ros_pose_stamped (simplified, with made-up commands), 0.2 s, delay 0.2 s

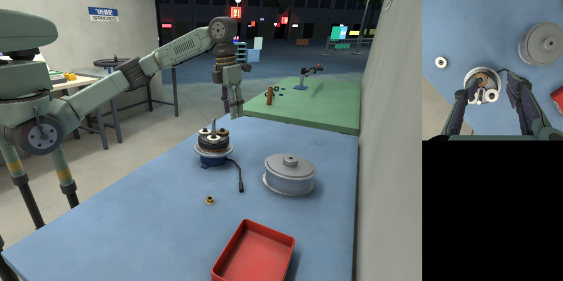R 720 298 994, 13 3 -99, 65 -76 6, 56. Base. Camera 851 -433 1234, -24 87 -43, 96 26 0
pose: {position: {x: 0.7202, y: 0.2984, z: 0.9939}, orientation: {x: 0.936, y: 0.345, z: 0.068, w: 0.008}}
gripper: {position: 0.0564}
base: {forward: 0.0000, left: 0.0000, turn_left: 0.000}

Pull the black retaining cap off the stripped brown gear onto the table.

pose: {position: {x: 0.6878, y: 0.3131, z: 0.9561}, orientation: {x: 0.925, y: 0.379, z: 0.001, w: 0.000}}
base: {forward: 0.0000, left: 0.0001, turn_left: 0.000}
